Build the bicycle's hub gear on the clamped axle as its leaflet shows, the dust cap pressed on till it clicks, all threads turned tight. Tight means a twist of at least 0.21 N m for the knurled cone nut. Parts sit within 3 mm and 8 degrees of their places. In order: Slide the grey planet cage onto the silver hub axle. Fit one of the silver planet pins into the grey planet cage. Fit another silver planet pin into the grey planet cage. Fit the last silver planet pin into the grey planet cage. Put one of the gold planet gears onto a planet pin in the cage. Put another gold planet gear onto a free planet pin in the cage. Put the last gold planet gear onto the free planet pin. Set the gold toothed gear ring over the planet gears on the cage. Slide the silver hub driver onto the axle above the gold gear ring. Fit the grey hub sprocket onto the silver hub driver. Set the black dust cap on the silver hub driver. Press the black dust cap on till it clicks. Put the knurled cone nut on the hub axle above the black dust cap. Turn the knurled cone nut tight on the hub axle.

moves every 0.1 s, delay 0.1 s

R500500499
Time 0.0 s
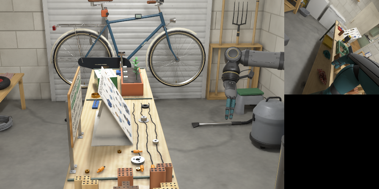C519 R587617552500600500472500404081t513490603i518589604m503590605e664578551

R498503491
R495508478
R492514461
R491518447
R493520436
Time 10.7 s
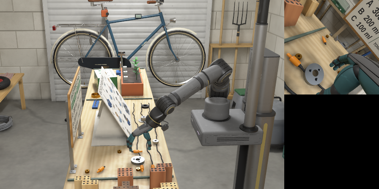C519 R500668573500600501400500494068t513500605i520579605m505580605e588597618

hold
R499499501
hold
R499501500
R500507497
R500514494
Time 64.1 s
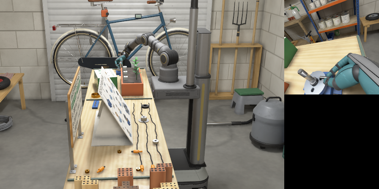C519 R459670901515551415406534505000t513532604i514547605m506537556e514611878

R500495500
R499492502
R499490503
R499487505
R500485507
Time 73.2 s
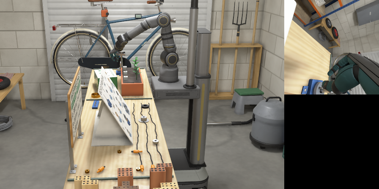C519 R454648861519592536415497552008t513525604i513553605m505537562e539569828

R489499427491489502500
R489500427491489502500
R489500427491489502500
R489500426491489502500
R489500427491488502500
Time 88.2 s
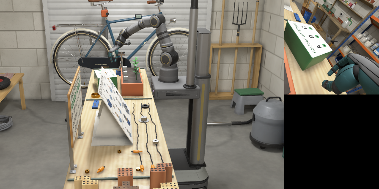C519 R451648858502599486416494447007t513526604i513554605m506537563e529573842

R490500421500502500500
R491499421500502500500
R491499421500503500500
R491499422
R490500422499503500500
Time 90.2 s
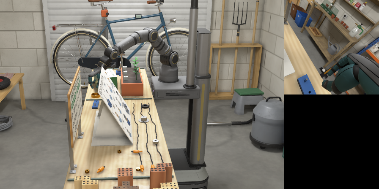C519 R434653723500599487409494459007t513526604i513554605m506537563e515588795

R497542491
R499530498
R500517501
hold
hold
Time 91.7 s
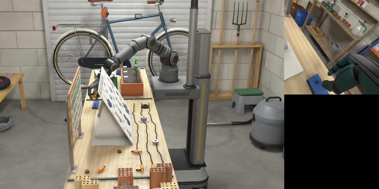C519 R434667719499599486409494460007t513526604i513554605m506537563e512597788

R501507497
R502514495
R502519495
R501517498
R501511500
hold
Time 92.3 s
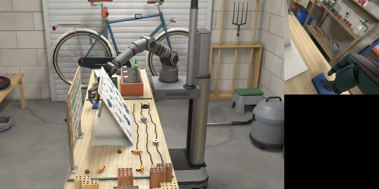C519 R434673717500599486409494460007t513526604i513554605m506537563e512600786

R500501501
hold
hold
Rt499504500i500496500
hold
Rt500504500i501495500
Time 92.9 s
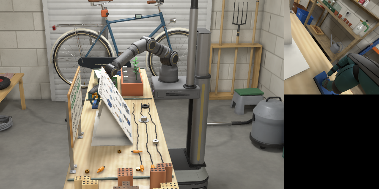C519 R434674717500599486409494460005t513527604i513552605m506537563e511600786

Rt501500500i500499500
Rt501503499i501496499m500500499
Rt500501500i500498500m499500500
Ri500498500
Rt500503499i500496499m500500498
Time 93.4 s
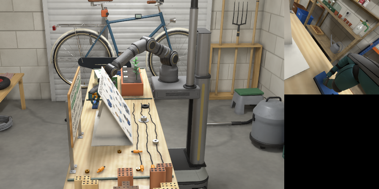C519 R434674717500599486409494460000t513530604i514548605m505537562e511600786

Rt500504499i501495498
Rm500500497
Rm500500497
Rt500504499i500497499
Rm500500497
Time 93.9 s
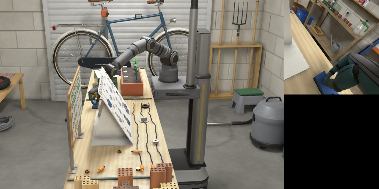C519 R434674717500599486409494460000t513531604i514546604m505537559e511600786

hold
hold
hold
R500499500
R500497500
R500494500
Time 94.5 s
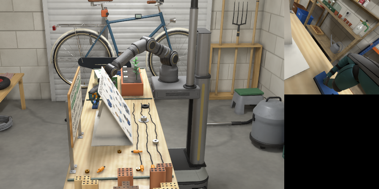C519 R434674717500599486409494460000t513531604i514546605m505537557e511600786

R500489501
R499483501
R499476501
R500477501
R500484501
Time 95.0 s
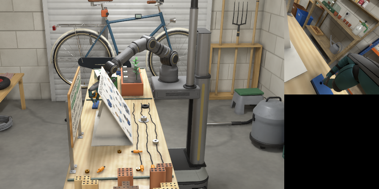C519 R434669717499599486409494460000t513531604i514546605m505537557e512599787

hold
hold
hold
R500480501
R500460503500501500500
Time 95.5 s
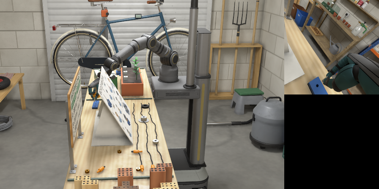C519 R434665717500599486409494460000t513531604i514546605m505537557e512597788

R502445511500505500500
R504446521500511500500
R508458534500520500500
R510472544500528500500
R511485553500534500500
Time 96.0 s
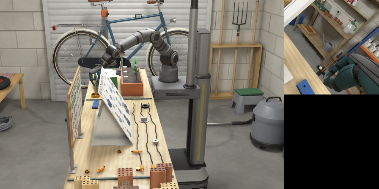C519 R436646725497599486404494474000t513531604i514546605m505537557e518589792

R511493557501536500500
R512498559501536500500t501504499i500497499m500500499
R512500559501536500500
R512500559500536500500
R512500558500536500500
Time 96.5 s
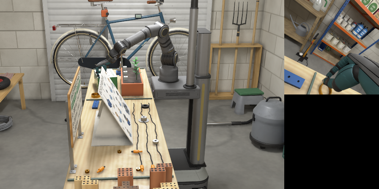C519 R441643749491599489404494526000t513531604i514546605m505537556e532580795

R512500558501536500500
R512501558501536499500
R511500558501537499500
R511500558501537500500e505498502
R511500558501536500500e503499501
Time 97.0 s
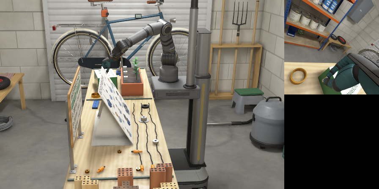C519 R446643773487599495430495572000t513531604i514546605m505537556e537576798

R512500558501536500500
R511500559500536499500
R510500561500535499500
R509500565501530500500
R508500569501522500500
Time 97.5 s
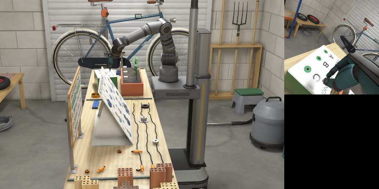C519 R451643799487599502476495597000t513531604i514546605m505537556e537576800

R506500573501513500500
R505500576
R505500577
R506500578
R508500577
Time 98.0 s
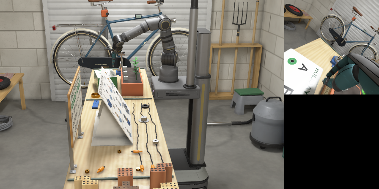C519 R454643831487599505492494599000t513531604i514546605m505537556e537571811

R511500576
R515500575
R519500575
R522500574e523502554
R525501572e526505549
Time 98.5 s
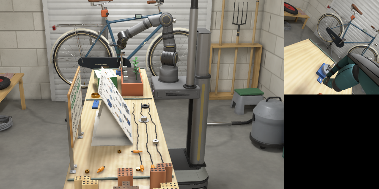C519 R460643863487599505491494599000t513531604i514546605m505537556e542568831

R526504571e524507538
R525509566e519506525
R519522550e503502509
R511534531e488500500
R502538514
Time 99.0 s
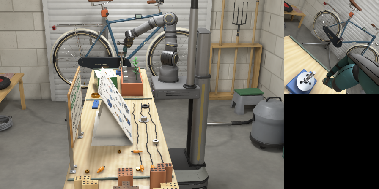C519 R470648891487599505491494599000t513531604i514546605m505537556e551571847

R494534505
R490529500
R489525499
R491517499
hold
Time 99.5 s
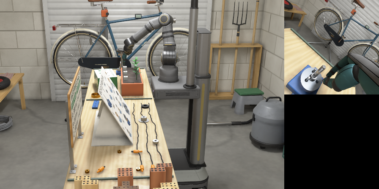C519 R468662893487599505491494599000t513531604i514546605m505537556e544573853

hold
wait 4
R500500499
hold
hold
hold
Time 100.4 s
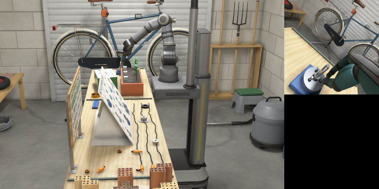C519 R467663892487599505491494599000t513531604i514546605m505537556e542574855

R498503500499500500500
R496505500498500501500
R496506500
R498504501
R499504500
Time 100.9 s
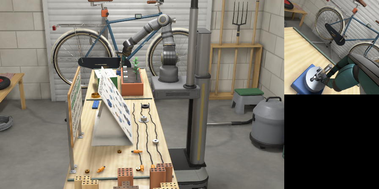C519 R466664892486599503491495600000t513531604i514546605m505537556e542575857

R500503500
R500504500
R500504500
R499504500
R499504500
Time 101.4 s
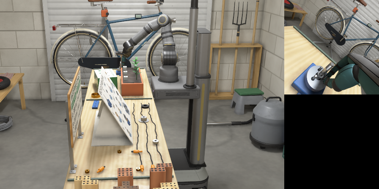C519 R466666892486599503491495600000t513531604i514546605m505537556e542576858

hold
hold
hold
Rt501503499i500498500
Rt500501500i500499500
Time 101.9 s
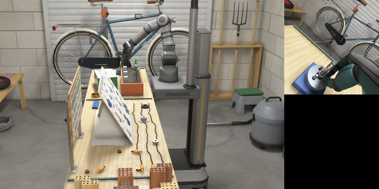C519 R466667892486599503492495600000t513531604i514546605m505537556e541576859

Rt500499500i500500499
Rt500498500i500501499
Rt500498500i500502500
Rt500498500i499503500
Rt500494500i499507500m500500501
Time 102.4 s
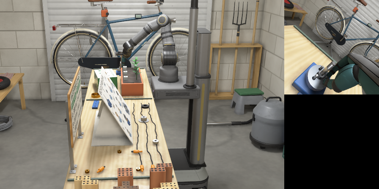C519 R466667892486599503491495600001t513529604i514548605m505537556e541576859

Rt500492500i499509500m500500502
Rm500501503
Rt500495501i500505501m500501503
Rm500500502
Rm500500502
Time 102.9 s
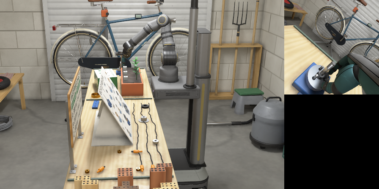C519 R466667892486599503491495600015t513520605i513558605m505538559e541576859

hold
Rm500500502
R500499500
R500493500
R501486500
R507480501m500499501
R512476501
R514469501
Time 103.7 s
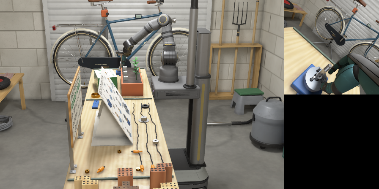C519 R467663892486599503491495600015t513520605i513558605m505537561e543574856

R512464500e516487462
R508455500e524494481
R504442500e533502504
R500430495e535506516
R497426483e527507514
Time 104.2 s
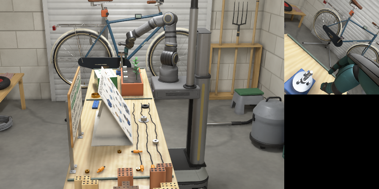C519 R472646892486599503491495600015t513520605i513558605m505536562e552570845

R493437466e514504506
R489457447e502500498
R488477432e494497493
R492491424e491496491
R498498421e491496491
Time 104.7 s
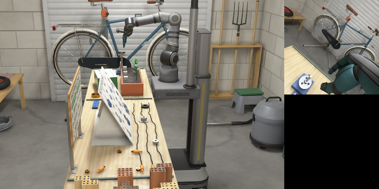C519 R469623877486599504491495600015t513520605i513558605m505536562e558571847

R506500421e492497492
R511500422e493497492
R516500422e492497491
R518500423499499499500e490497489
R520501424500496499500
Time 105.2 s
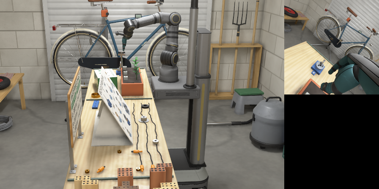C519 R471622843486599504491495599015t513520605i513558605m505536562e555570844

R519501428500489499500
R517500432500479498500
R515500437499470497500
R514500441500465497500
R513500443500464497500
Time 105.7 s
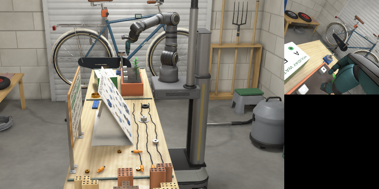C519 R479622812488599502471495595015t513520605i513558605m505536562e553569840

R513500445500464497500e495500503
R513500446500463497500
R513499448500463497500
R515499450500463497500
R517499452501464497500
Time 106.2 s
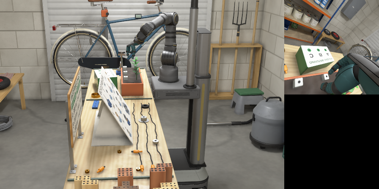C519 R485622788492600497425496566015t513520605i513558605m505536562e551569840

R518500455502464498500
R519500457502464498500
R520500459502463499500
R520501460502463498500
R519505462502463499500e493500500
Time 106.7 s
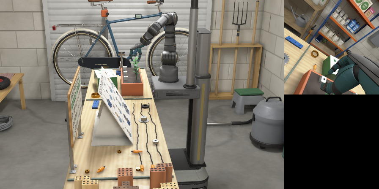C519 R493622768497600498402498518015t513520605i513558605m505536562e550569840

R517513466502464498500
R514528472501470499500
R511548479501481499500
R507562486
R504566493
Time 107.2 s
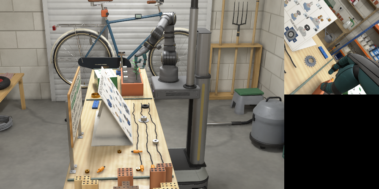C519 R501631753499600500405499470015t513520605i513558605m505536562e548568838

R501559498
R500547501
R500533501
R499518501
R499507501
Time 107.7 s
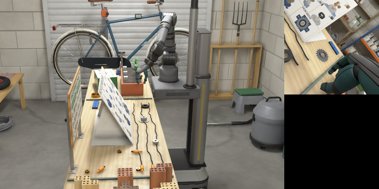C519 R502654751500600501405500468015t513520605i513558605m505536562e548568827

hold
hold
hold
B499503500
B497511500
B494524500
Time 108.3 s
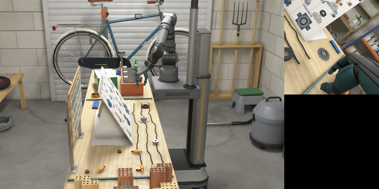C519 R502656751500600500405500468015t513520605i513558605m505536562e548568825

B490537500
B487548501
B485555501
B485560500
B484561500
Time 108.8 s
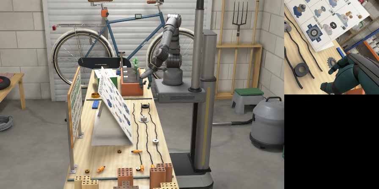C519 R509656731500600500405500468015t513520605i513558605m505536562e554568806

B484559500
B486554501
B488545501
B491534500
B494522500
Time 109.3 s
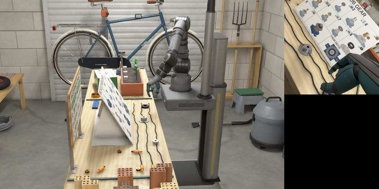C519 R519656702500600501405500468015t513520605i513558605m505536562e564568777

B498510500
B502509500
B506518500
B509533500
B512545501
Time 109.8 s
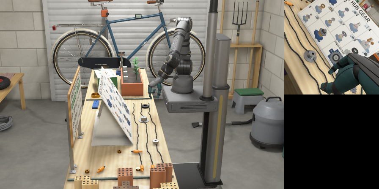C519 R520656694500600500405500468015t513520605i513558605m505536562e565568768

B514554501
B516559501
B517561501
B517560501
B515556500
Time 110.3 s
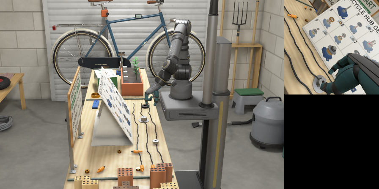C519 R515656665500600500405500468015t513520605i513558605m505536562e560568739

B513548500
B510538501
B507525501
B503512500
hold
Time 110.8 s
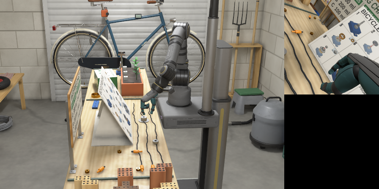C519 R510656640500600501405500467015t513520605i513558605m505536562e555568716

hold
hold
hold
hold
hold
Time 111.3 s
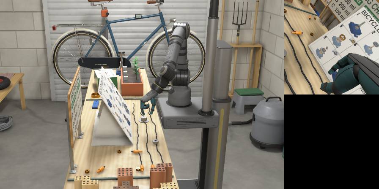C519 R510656640500600500405500467015t513520605i513558605m505536562e555568715

hold
Rt500498500i500503501m500500502
Rt500490501i500512501m499500513
Rt500479501i503522501m498514533
Rt500473499i506526499m499540540
Rt500478497m499551529
Ri505510497m502536512
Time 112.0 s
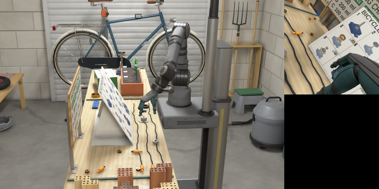C519 R510656640500600500405500467060t513498606i517583606m504558601e555568715

Rm502522501
hold
R499499501t500501500i501500500m500499499
R499488501t500507501i500494500m500490499
R499474500t500512501i500490500m500489500
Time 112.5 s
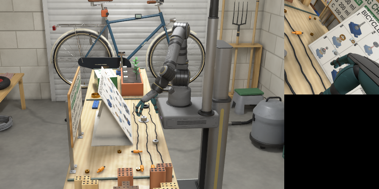C519 R510656640500600500405500467081t513491603i520585606m505586605e555568715

R495457494t500515501m500488500
R490447486t500513500i500491499m500488500
R479451470t500512500i500490500m500488500
R469462455t500512500i500489500m500488500
R461478442t500512500i500488500m500490500
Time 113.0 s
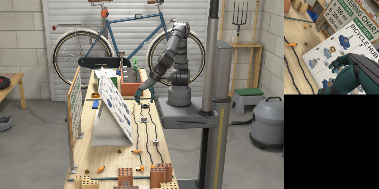C519 R506638634500600500405500467047t513509605i520569605m505567605e555568717

R458490437i500495500m500495500
R456498435t500503500i500495500m500496500
R456502435t500499500i500499500m500499500
R457512437t500503499i500496499m500497499
R460524441t500500499i500499500m500499500
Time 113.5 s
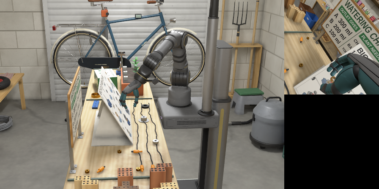C519 R488634606500600501405501468030t513518605i520561606m505559605e549574689

R468543453t500504499i500498499m500498499
R477559468t500504500i500498500m500498500
R487566483
R494565493499501500500t500498501i500501501m500501501
R498554499t500498500i500501500
